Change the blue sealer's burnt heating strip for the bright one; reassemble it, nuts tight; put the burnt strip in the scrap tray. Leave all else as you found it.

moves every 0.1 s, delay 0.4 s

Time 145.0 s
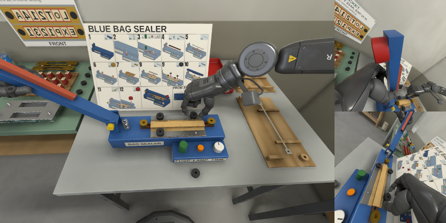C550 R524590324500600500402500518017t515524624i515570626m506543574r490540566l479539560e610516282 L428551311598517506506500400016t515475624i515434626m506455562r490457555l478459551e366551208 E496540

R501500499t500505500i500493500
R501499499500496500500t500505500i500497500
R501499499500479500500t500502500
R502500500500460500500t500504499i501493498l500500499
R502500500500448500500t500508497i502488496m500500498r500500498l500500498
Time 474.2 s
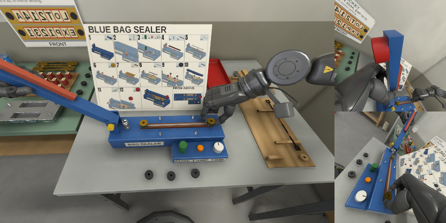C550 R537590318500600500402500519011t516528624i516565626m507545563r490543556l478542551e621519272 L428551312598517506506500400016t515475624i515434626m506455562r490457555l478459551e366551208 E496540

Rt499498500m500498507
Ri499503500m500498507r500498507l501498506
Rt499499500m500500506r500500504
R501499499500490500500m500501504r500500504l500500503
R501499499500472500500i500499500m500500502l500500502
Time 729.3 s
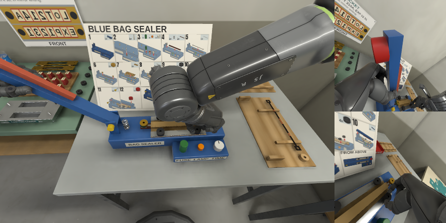C550 R525590310500600500592500538009t514530624i516563625m506544565r491541557l479540552e574511299 L428551311598517506506500400016t515476624i515434626m506455562r490457555l478459551e366551208 E496540

R500500499500562501500t504509497i501490497r500502499l500501499
R501500500500563501500t503507498i500492498
R501500500500563500500t502503499i500495499r500501500
R501499500500562500500t502504499i501493498m500500501l500500501
R501499500500563501500t502506499i501492498
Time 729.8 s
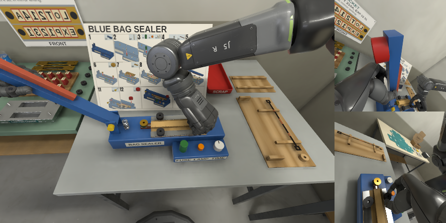C550 R525590310500600500567500426008t515531624i516564625m506545563r490542556l478541551e571514301 L428551311598517506506500400016t515476624i515434626m506455562r490457555l478459551e366551208 E496540

R501499499500563501500t501507498i501490497e551506481
R501499499500563501500t501508498i501489497m500501499l501500500e554511477
R501499500500563500500e553511472
R501499500500563500500t501505499i501493499e547504467
R501499499501561500500t501504499i501494499m500500501
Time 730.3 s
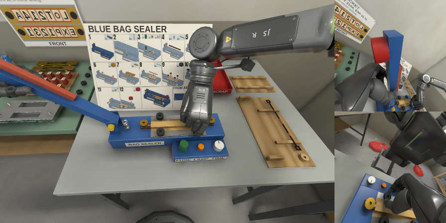C550 R525591310501600500462500407009t516531624i515564625m506544564r490543556l478542552e591516296 L428551311598517506506500400016t515476624i515434626m506455562r490457555l478459551e366551208 E496540

R500499499501560501500t500505499i501493498
R500498499500549501500t500503499i501495498m500499502r500500501l500499501
R500498499500526501500t500504499i500494498
R501499500500508501500t501504499i500496499
Ri500498500m500500501r500499501l501500501
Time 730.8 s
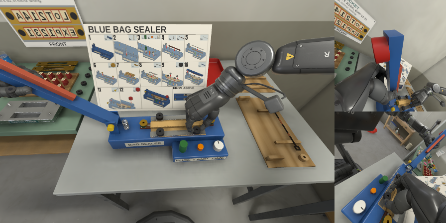C550 R524591310501600500400501493009t516530624i515564625m506545563r490543556l478542551e610513280 L428551312598517506506500400016t515476624i515434626m506455562r490457555l478459551e366551208 E496540

Rm500500502
Rt500502500i500498500m500500501
R500499499t499500500i500499499m500500499r500501499l499500500e501502501
Rt500499500i500500499e501503501
Rt500498500i500501500
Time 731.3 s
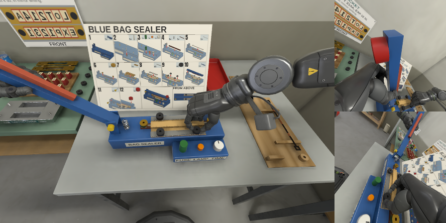C550 R525590310500600499401500517009t516530624i515563625m507544565r490542558l478541553e609507275 L428551312598517506506500400016t515476624i515434626m506455562r490457555l478459551e366551208 E496540

Rt501498500i500502500
Rt500497500i500503500
hold
Rt500498500i500503501m500498503r500499502l501500502
R501499499501492500500i500503501m500500506r500497504l502498503e507514505
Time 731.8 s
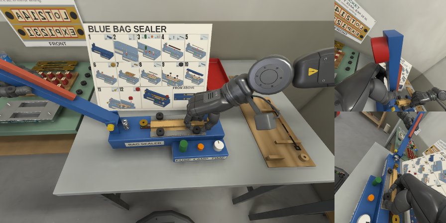C550 R524590310500600499401500516012t515528624i515564625m507544564r490543557l477541553e610507276 L428551311598517506506500400016t515476624i515434626m506455562r490457555l478459551e366551208 E496540

R501499500501475500500t500499500m500500506r500499503l501498503
R502500500500462500500m500500506r500500502l500499502
R502500500500453500500m500500505r500500502l500500502
R501500500500445500500m500500502
R500500499500439500500i500501500m500501502r500500502l501500502
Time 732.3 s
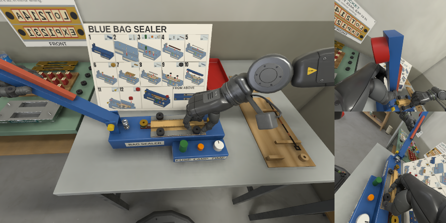C550 R524590310500600500400500501016t515525624i515569625m507543569r490541560l479539555e612513279 L428551311598517506506500400016t515476624i515434626m506455562r490457555l478459551e366551209 E496540

R500499499500437500500r500500502e457508535
R501499499500437500500r500500502l500500502
R501499498500437499500r500500502e452500526
R502500498501437499500r500500502l500500501e452495520
R502499499501437499500
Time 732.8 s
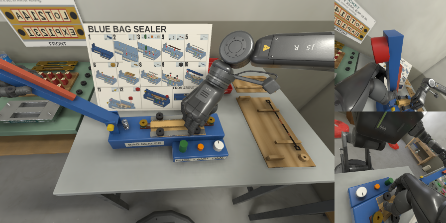C550 R524590310500600500444500417017t515524624i516570625m507544574r490541563l479539558e600525295 L428551311598517506506500400016t515476624i515434626m506455562r490457555l478459551e366551208 E496540

R501499499501437499500r500499501e461491509
R501500499501438500500e463481502
R501499499501437500500e466467493 Lt501485496
R502498499500438499500e476469490
R502499499500437499500e484470487
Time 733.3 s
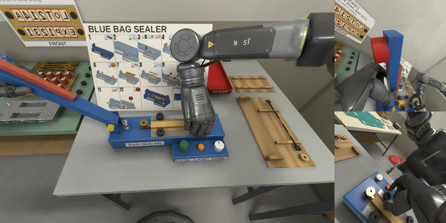C550 R525590310499600500540500409018t515524624i516570625m507544574r490541566l478539559e582524303 L428551311598517506506500400016t515476624i515434626m506455562r490457555l478459551e366551208 E496540

R501499500500438500500
R501499499500439500500e510486490
R501499499500439501500
R501499499500438501500e532496489
R501498499501437500500e545505490
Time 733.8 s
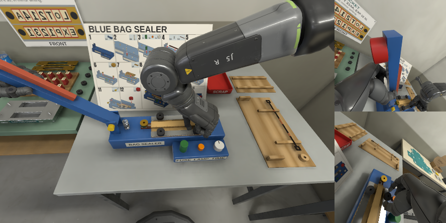C550 R525590311500600500600500509018t515524624i516570625m507544574r490540566l479539559e569510299 L428551311598517506506500400016t514476624i515434626m506455562r490457555l478459551e367551208 E496540

R501499499501438500500
R501499499500439501500
R501499499500441501500e564521473
R501499499501444501500
R501499500501448501500
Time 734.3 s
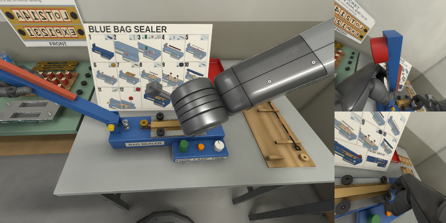C550 R525590310500600499546500589018t515524624i516570625m507544574r490540566l479539559e582509295 L428551311598517506506500400016t514476624i515434626m506455562r490457555l478459551e366551208 E496540

R501499500501454501500
R502499501500459501500e525514480
R502499501500464501500 Lt503485497
R501498501501477501500
hold
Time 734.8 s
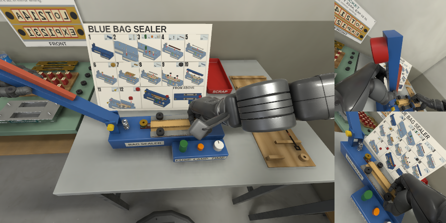C550 R524590310500600500450501586018t515524624i516570625m507544574r490540566l479539559e612520283 L428551311598517506506500400016t514476624i515434626m506455562r490457555l478459551e366551208 E496540

hold
hold
R501500499t500504500i500495500
hold
R501500499t500504500i500495500
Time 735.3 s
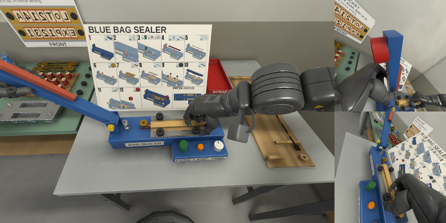C550 R524590310500600500419500558018t515524624i516570625m507544574r490540566l479539559e619525277 L428551312598517506506500400016t515476624i515434626m506455562r490457555l478459551e366551208 E496540

R501500499500502500500t500504500i500495500
R501500499499515500500t500499500i500499500e498508506
R501500499499530500500t500504499i500496499m500500499r500500499l500500499
R501500500500538500500t501508498i501491497m500500497r500500497l501500497
R501499500500544499500t501510497i501489496
R500499499500548500500t501507498i501492497m500500497r500500497
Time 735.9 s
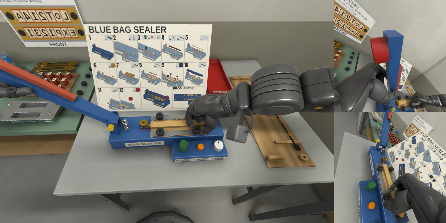C550 R524591310500600499424500565011t515528624i515565626m507544574r490540566l479539559e619526278 L428551312598517506506500400016t515476624i515434626m506455562r490457555l478459551e366551209 E496540

R500499499500553500500t501508498i501491498m500500497r500500497l501500498
R501499500500556500500t501509498i501490498m500500497r500500497l500500498e440478530
R501499500500559499500t502510498m500500497r500500497l500500498
R501499499500560499500m500500497r500500497l500500498e443486521
R501499499499559500500t503511497m500500497l500501498e448485511
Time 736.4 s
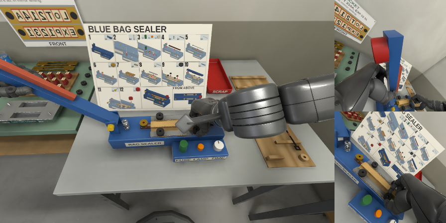C550 R524591310500600499493501600009t514530624i515563625m507544570r490540562l479539556e603520291 L428551311598517506506500400016t515476624i515434626m506455562r490457555l478459551e366551208 E496540

R502499499499560500500m500500497r500501498l500501498e454487506
R501499499499559500500e463490503
R501500499499559500500t503509498i502490497m500500497r499501498l500501498
R501499499500559500500e483502504
R501500499500559500500
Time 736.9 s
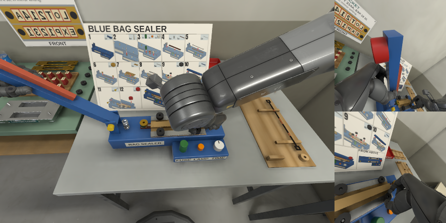C550 R525590310500600500584500555008t514530624i515563625m507544566r491540558l479540553e575511299 L428551311598517506506500400016t515476624i515434626m506455562r490457555l478459551e366551208 E496540

R500499499500559500500m499501499r500502499l500501500
R501500499499559501500e509508503
R501500500500559501500
R501499500500558500500
R501500499500559500500e528502494
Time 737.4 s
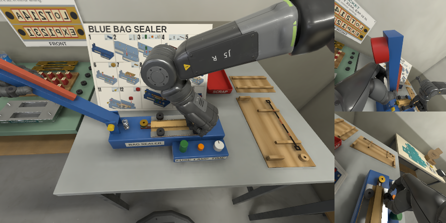C550 R525590310501600500589500454008t515531624i516563626m507545563r490541556l478541551e568513301 L428551311598517506506500400016t515476624i515434626m506455562r490457555l478459551e366551208 E496540

R501500500500559501500e538505491
R501499500500559501500e546509488
R501500500500558501500e549511484
R501499499500558500500
R501499499500559500500e547505473
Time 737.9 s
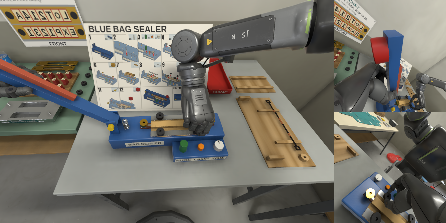C550 R525590310500600500503500400008t516531624i516564626m506545562r490542556l478542551e582515299 L428551311598517506506500400016t515476624i515434626m506455562r490457555l478459551e366551208 E496540

R500500500501558500500e547507470
R501500500501558501500t504505499i500493498m500500501
R501500500500542501500t505504499m500499502r500500501l501499501e522493475
R500500500500519501500i499494498m500499503r500500502l501499502
Rt500504499i500494499m500499503r500499503
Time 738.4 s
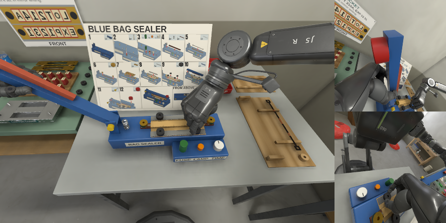C550 R525591310501600499415501448008t513531624i517563625m506545562r490542556l478542551e606519288 L428551312598517506506500400016t515476624i515434626m506455562r490457555l478459551e366551208 E496540

Rt500505499
Rt500506499i501495499
Rt500508498i501494498m500501500r500501499
R502502499t500504499i500497499m500500501r500501500
R502502499t500497501i499505501m500501503r500500502l500500502e501504502
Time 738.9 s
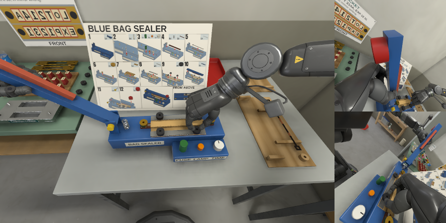C550 R524590310499600499401499484004t515532623i516559625m506544566r490542559l479541553e611516281 L428551311598517506506500400016t515476624i515434626m506455562r490457555l478459551e366551208 E496540

Rt500491501i499511501m500500505r500500504l501497504e502503501
Rt500489501i499513501m500500504r499500504l500498505
Rt500487501i499512501r499501503l500499504
Rt499487502i499505501m500500502r500500502l500500503
Rt500496501m500500502
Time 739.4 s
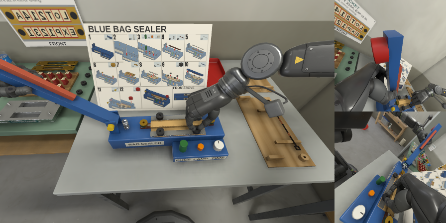C550 R524590310499600499401499484001t515535623i516558624m506544567r490542560l479541554e612517281 L428551311598517506506500400016t515476624i515434626m506455562r490457555l478459551e366551208 E496540

Rt500501500i500499500m500500502r500499501
R501499499500484499500m500500502r500499501e498514511
R501499499500463499500m500500502
R501500500500461500500t500501500r500499501
R500499500500478501500
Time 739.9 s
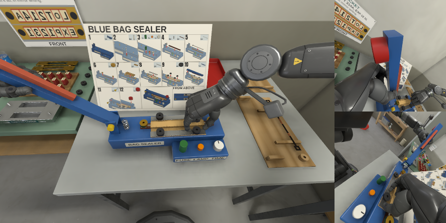C550 R524590310500600499401500483021t515522625i515571626m506544572r490542564l479539560e612517281 L428551311598517506506500400016t515476624i515434626m506455562r490457555l478459551e366551208 E496540

Rr500499501
hold
hold
hold
hold
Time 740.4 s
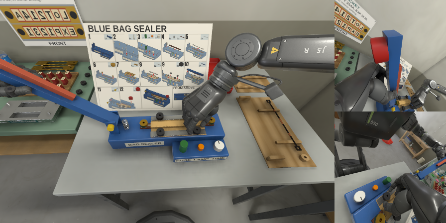C550 R524590310500600500418500443018t515523624i515570625m506544574r490540566l479539560e607524289 L428551311598517506506500400016t515476624i515434626m506455562r490457555l478459551e366551208 E496540

R501499499
hold
hold
R501501498
R501503498
R502503498
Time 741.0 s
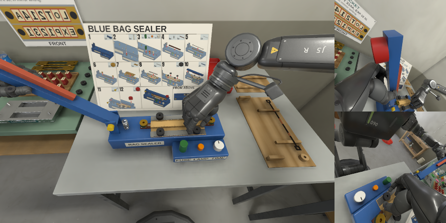C550 R524590310500600500418500443018t515523624i515570625m506544574r490540566l479539560e607524289 L428551311598517506506500400016t515476624i515434626m506455562r490457555l478459551e366551208 E496540

R502502499
hold
hold
hold
Rt500505500i500495500
hold
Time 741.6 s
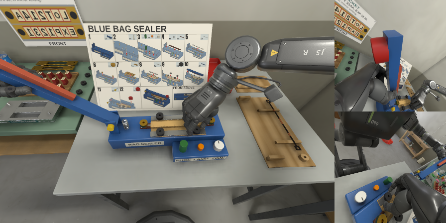C550 R525591310500600500418500443018t515523624i515570625m506544574r490540566l479539560e607524289 L428551311598517506506500400016t515476624i515434626m506455562r490457555l478459551e366551208 E496540

Rt500505500i500495500
R501499499501504500500t500504500i500495500
R501499499501524500500t500499500i500495500
R501499499500542500500t500502499i500497499e518482474
R501498498500534501500t501509497i501491497m500500498r500500498l500501498
Rt501516496i502485495m500500497r500500497l501500497
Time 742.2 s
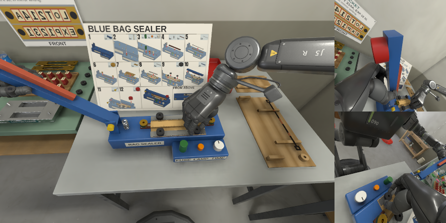C550 R525592310500600500416500445011t515528625i515565626m506544574r490540566l479539560e608524289 L428551311598517506506500400016t515476624i515434626m506455562r490457555l478459551e366551208 E496540

Rt502517495i503483494m500500497r500500497l501500497
R501499500500500500500m500500497r500500497l501501497
Rm500500497r500500497l501500497
R501499499500503500500m500500497r500500497l500500498
R501499499500520500500m500500497r500500497l500500498
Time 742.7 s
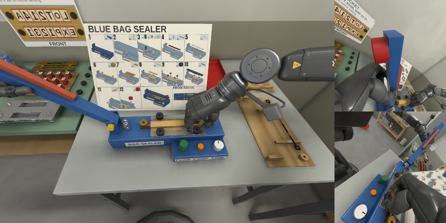C550 R524592310500600500401500483009t515530624i515563625m506544571r490540563l479539557e612519282 L428551311598517506506500400016t515476624i515434626m506455562r490457555l478459551e366551208 E496540

R500499499500538500500
R501498499500536500500m500500497r500501497l500501498
R501498499500519501500
Rt508516496m500500497l500501498
hold
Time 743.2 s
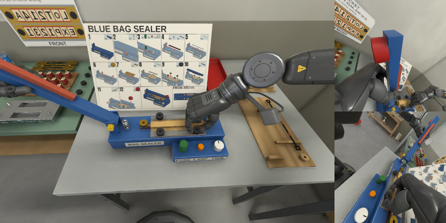C550 R524592310501600500401501510008t513530624i516562625m507544567r490540559l479540554e612512278 L428551311598517506506500400016t515476624i515434626m506455562r490457555l478459551e366551208 E496540

Ri501486496r500501499
Rt504508498i500493498r500501500
Rt499500500i500499500m500500501r500500501l500500501
Rt500499500i501501500r500499501
Rt500498500i500501500
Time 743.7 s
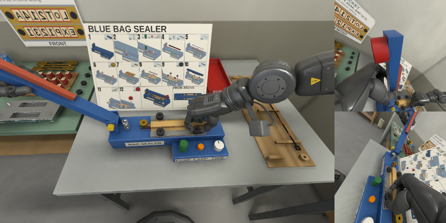C550 R524592310500600500404500526008t510530624i516562625m507544564r490541557l478541551e609506275 L428551311598517506506500400016t515476624i515434626m506455562r490457555l478459551e366551208 E496540

R501495500t501498500i500502500 Lt503485496
R501487499t501497500i500503500
R501478499501500500500t500497500
R501472498t502498500i500503500m500499503r500500502l501499502e509500489
R501476499t503498500i499502500m500500506l501498503e509504493
R502488499t504499500i499502500m500500506r500501505l501498503e505504497
Ri499502500m500500506r500500504l500500504e501502500
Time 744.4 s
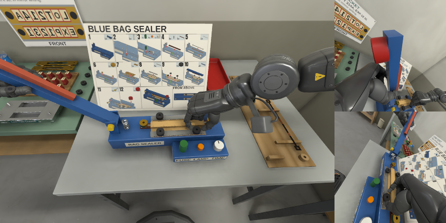C550 R524588310500600500404500527014t510526624i517566625m507544565r490540558l478541552e610505274 L428551311598517506506500400016t515476624i515434626m506455562r490457555l478459551e366551208 E496540

Rt502500500
Rr499500502l500500502
Rt501498501i499502501r500500502
Rt501490502i499512502
Rt500478502i499524501r500499501
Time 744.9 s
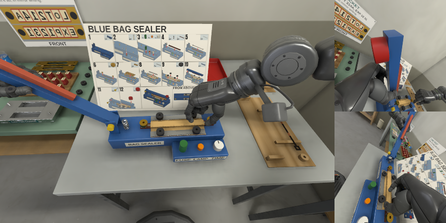C550 R525581310500600500404500527017t514524624i516569625m507543572r491541563l479539557e613506270 L428551311598517506506500400016t515476624i515434626m506455562r490457555l478459551e366551208 E496540

Rt500470499i500530498m500500501r500500501l500500501
Rt500474497i501523496
hold
hold
hold
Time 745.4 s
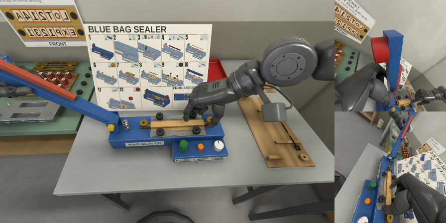C550 R525581310500600500404500527042t515509626i514588627m507543573r490540565l479539558e613506271 L428551311598517506506500400016t515476624i515434626m506455562r490457555l478459551e366551208 E496540

hold
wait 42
R513499502500497500500t500508501i499490502e515518498 L507493497500499504500
R526499506500495500500t500514501i499484501e529537496 L514487495499498508500
R541499509500495500500t500514499i500484496e536549490 L522481496499499512500
R549499511500494500500t500512494i500488490e534551485 L527478498499500515500
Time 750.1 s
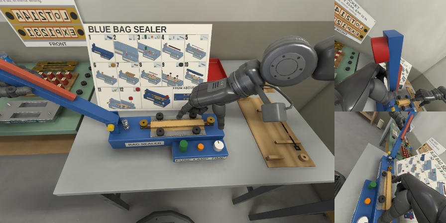C550 R525581310500600500404500527071t515488623i515605624m507543574r490540566l478539559e613506271 L428551311598517506506500400016t515476624i515434626m506455562r490457555l478459551e366551208 E496540

R553500512500494500500t500511487i501489483e528545481 L530478500499500518500
R554500513500494500500t501511484i501489487 L533479501499500519500
R554499513500494499500t501510488i502489493 L535482502499500518500
R553499513500494499500t501512494i501490499 L537484502499500518500
R553499513500494499500t501511498i501488500 L538487502499500519500
